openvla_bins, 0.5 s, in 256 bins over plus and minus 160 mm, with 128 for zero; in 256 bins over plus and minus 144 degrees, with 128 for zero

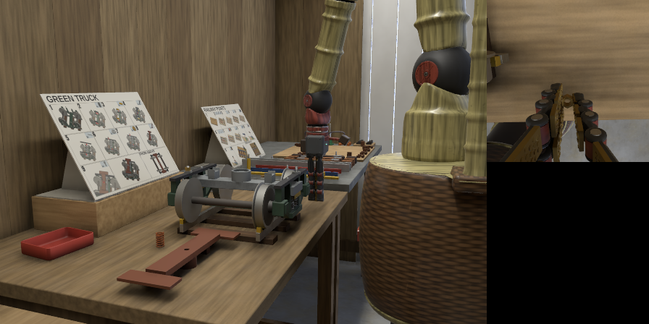R 219 95 1375, 2 99 16, 36 -15 92, 11. Base. Camera 364, -1 -99 -16

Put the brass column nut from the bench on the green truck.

118 70 98 128 112 126 14 128 128 128
